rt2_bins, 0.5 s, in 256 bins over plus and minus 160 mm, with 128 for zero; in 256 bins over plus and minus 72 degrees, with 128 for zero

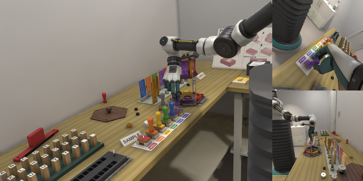R 459 -427 102, 0 0 -100, -9 100 0, 15, tips 15 30 124, 25 59 125, 6 60 125, -10 42 56, -22 42 51. Base. Camera 146 743 546, 38 -87 -32, -92 -37 -10

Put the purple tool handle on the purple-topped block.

0 126 128 125 128 128 128 254 128 128 128 128 128 128 128 128 128 128 128 128 128 128 128 128 128 128
